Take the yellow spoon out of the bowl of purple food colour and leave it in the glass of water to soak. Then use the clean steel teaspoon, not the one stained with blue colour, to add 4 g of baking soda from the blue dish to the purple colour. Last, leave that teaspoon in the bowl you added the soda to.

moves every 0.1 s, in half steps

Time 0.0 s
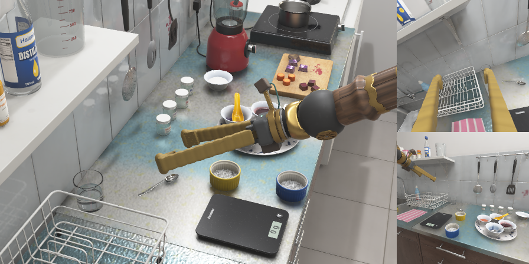C535 R487687496411542517530527591140

hold
R502500507500502500500
R505504518500504497460
R512510539500508494460
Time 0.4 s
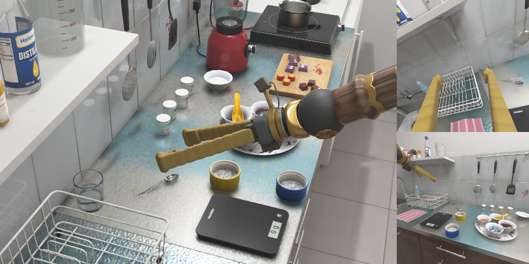C535 R488688499412543519532527591140

R520516563500514492460
R525522584497520489460
R528526598497524486460
R533526608498524484460
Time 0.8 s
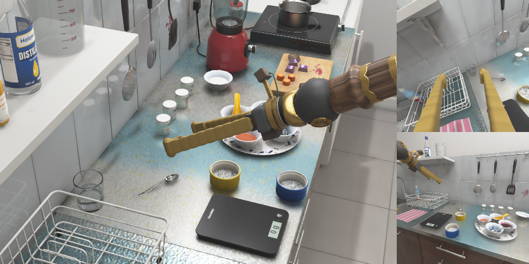C535 R493694517419551530547525585109

R534526609498524484460
R534524609497526486460
R536522611497526486460
R534522612495524485460
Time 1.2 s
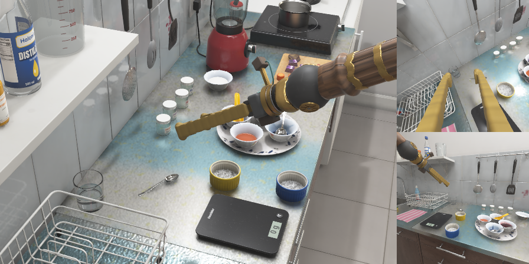C535 R500700540431559541563522575073

R536520614495524485468
R536520614494524483500
R536520611493524485500
R537522609494524486500
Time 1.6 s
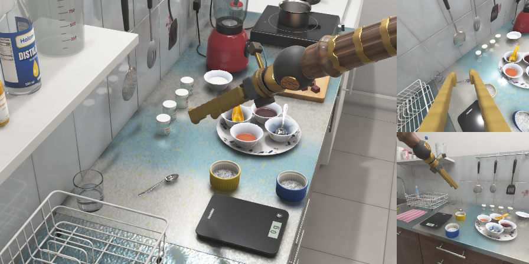C535 R507706563445568548576518562045

R537524609494524486500
R534526609494522486500
R533526608493522487500
R534526607493522487500
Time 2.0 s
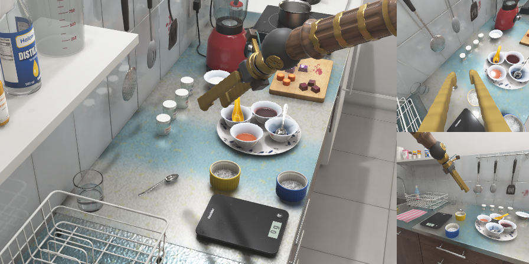C535 R514712587459576551586514548045

R533528605493522487500
R533528605494522489500
R533528605493522490500
R533526605491522489500
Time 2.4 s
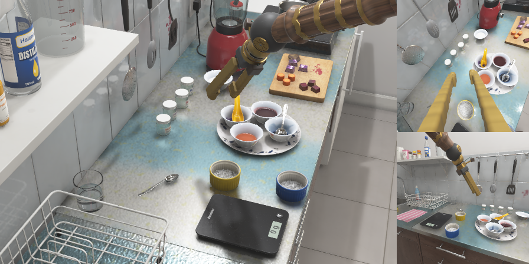C535 R521718610473582550594510534045

R531528604491520489500
R531528604491518492500
R531528604493518493500
R532526602493518493500
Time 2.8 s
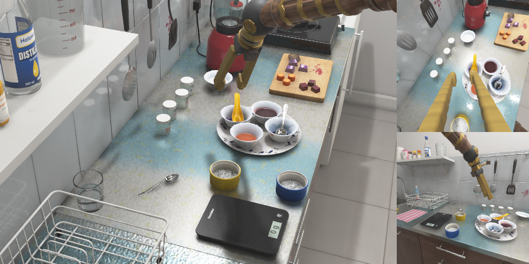C535 R528724632485587546598507520045

R531526601493518493500
R528532598493518493500
R525542593490516493500
R521548580490514493500
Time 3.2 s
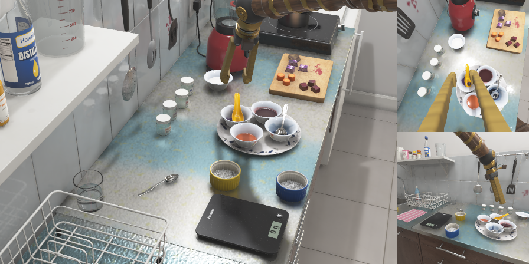C535 R534732653494592539600503508045

R519552567491512495500
R511546549493508496500
R506532531494504497500
R502516516499502499500
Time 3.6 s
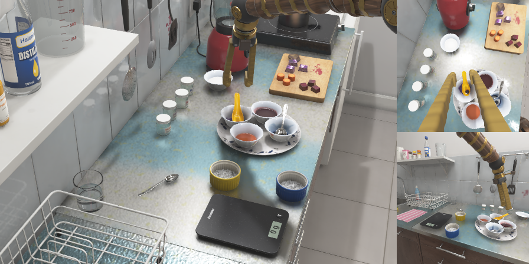C535 R536741663499594534600500502045

hold
hold
hold
hold
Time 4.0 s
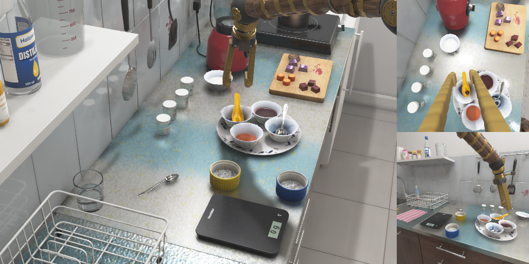C535 R536741663499594534600500502045

R501512501497502500495
R501528501496502499500
R502550504493502499500
R503560506492504500500
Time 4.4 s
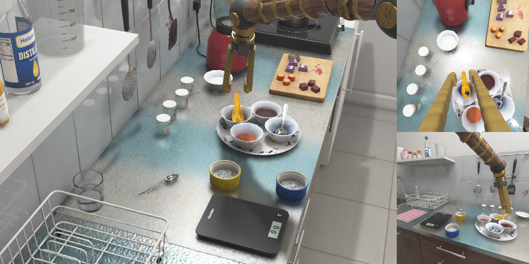C535 R536749664500595530600500500041

R503560508492504500500
R502546510
R502532507
R502518504
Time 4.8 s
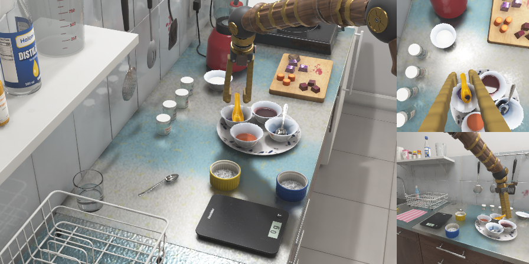C535 R536758665501596528600500499040

hold
hold
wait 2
R500500500500500500460
hold
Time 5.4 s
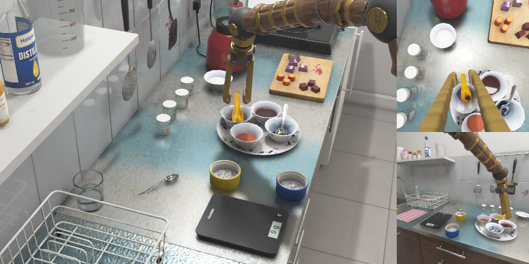C535 R536759665500596528600500499040

hold
hold
hold
hold
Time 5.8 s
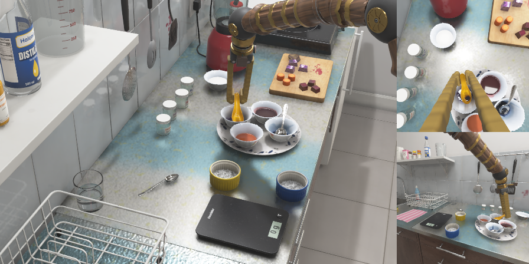C535 R536759665500596528600500499014

hold
hold
hold
hold
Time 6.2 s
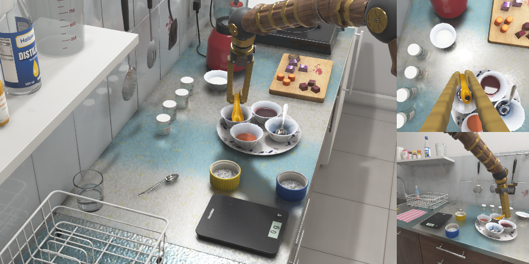C535 R536759665500596528600500499013

R500498500
R500494500
R501488501
R497478506504496501500
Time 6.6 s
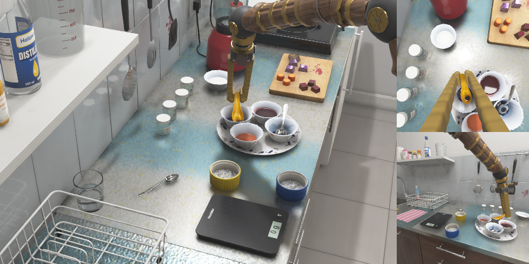C535 R536757666500596528600500499013

R493470510507492504500
R488460513513486507500
R482454516519482509500
R473450505521480509500
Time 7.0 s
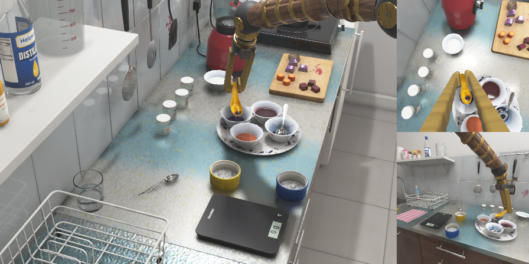C535 R533748669492592538599504511013

R466450490520480508500
R454454467519482507500
R445456448516486507500
R439458434513488507500
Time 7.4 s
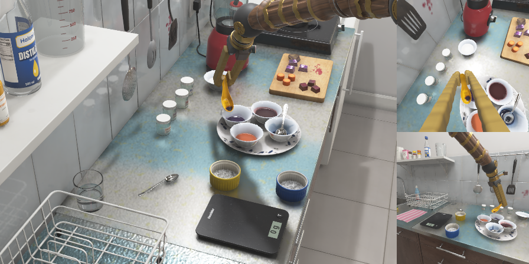C535 R522738660482586549597507523013

R439460428509488505500
R437466424509488505500
R436474423509488505500
R436480420509490505500
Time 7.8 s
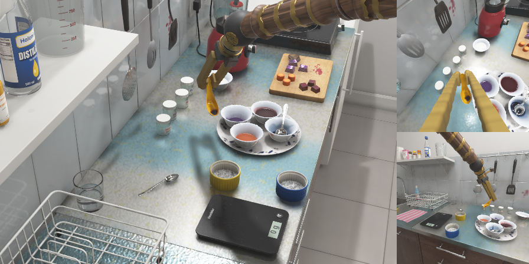C535 R509732643475581553594508532013

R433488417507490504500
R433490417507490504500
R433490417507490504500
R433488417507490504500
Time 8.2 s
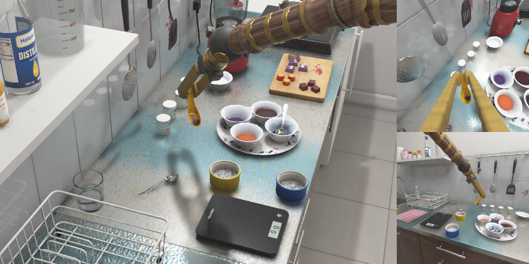C535 R494729625470577557592508539013

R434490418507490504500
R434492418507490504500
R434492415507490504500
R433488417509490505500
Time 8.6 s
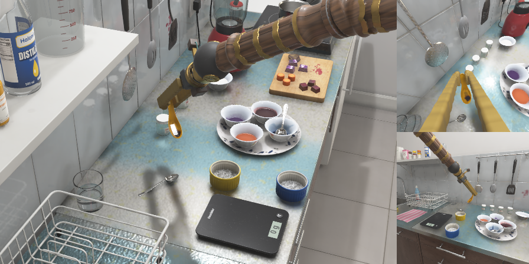C535 R479727607464572559589507545013

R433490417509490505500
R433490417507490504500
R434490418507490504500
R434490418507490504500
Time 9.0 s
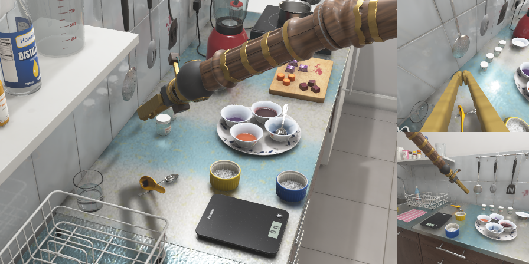C535 R465725589458567561585506552000

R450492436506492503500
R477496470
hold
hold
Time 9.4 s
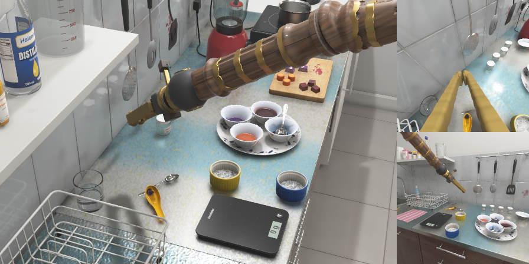C535 R460724583456565562584506554000

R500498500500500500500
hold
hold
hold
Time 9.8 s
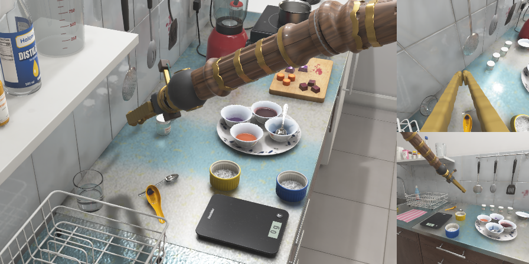C535 R460724582456565562584506554000

hold
hold
R504504496499510501540
R507510493497520506500
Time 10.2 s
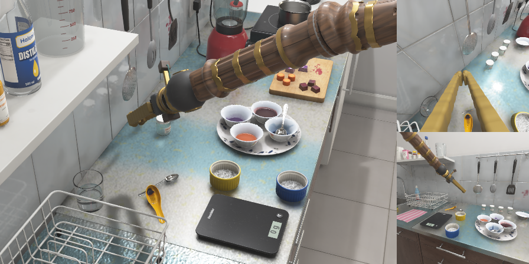C535 R460725582458565563587507549000

R510516490496528507500
R512518487495534509500
R512518484493536510500
R514520485493536510500
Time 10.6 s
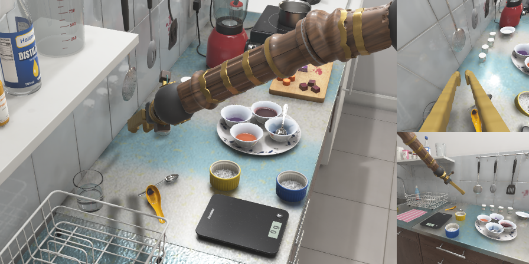C535 R463729579470566569595516526020

R511520486495536509500
R511520486495538509500
R512520484493538510500
R514520485493536510500
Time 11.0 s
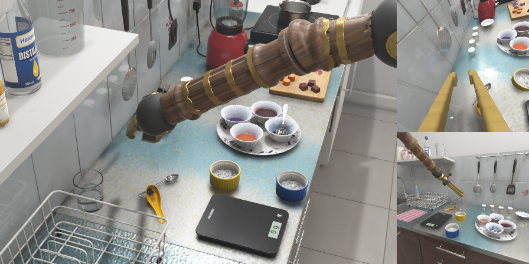C535 R465733576485567572597524498040

R514518488495536509500
R511518486495536509500
R512522484495536509500
R514520485493538510500
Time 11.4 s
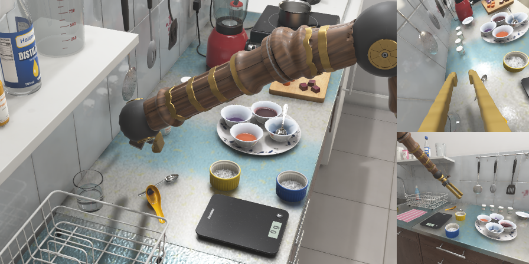C535 R468738573499570572591530471040

R514520485493538510500
R512520484493536510500
R512518484495536509500
R512518484495536509500
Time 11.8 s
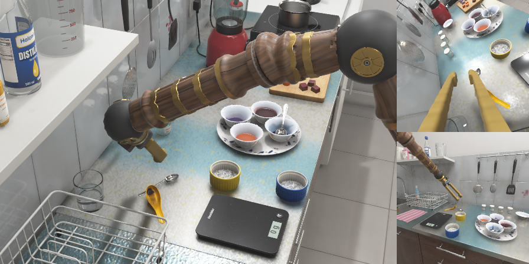C535 R471742569513574566577535446040

R512522484493536510500
R512520484493538510500
R511518486493538510500
R512520484493536510500
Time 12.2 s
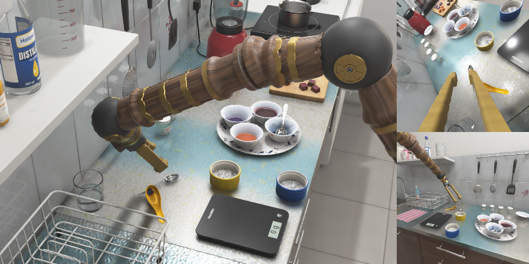C535 R474746566524578558556537426040

R511516483493536510500
R509516484493536510500
R508512483493536510500
R507510481493536510500
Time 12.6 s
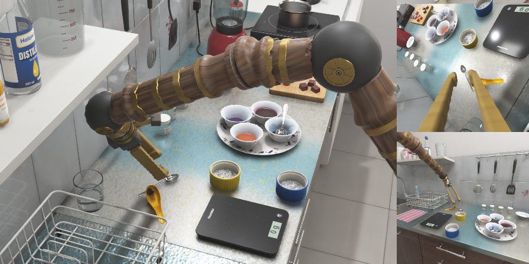C535 R476750562532583546530537412040

R502506480493536510500
R502506480493536510500
R502506480493536510500
R502508480492536509500
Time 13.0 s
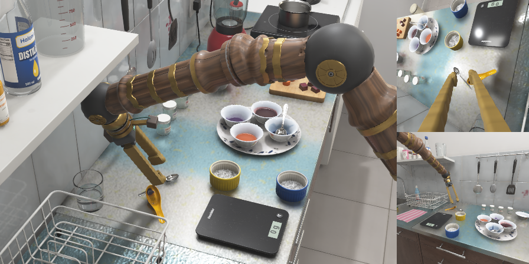C535 R476751557536587533502534406040

R502506480492536509500
R504506479493538510500
R502504480493536510500
R502506480493536510500
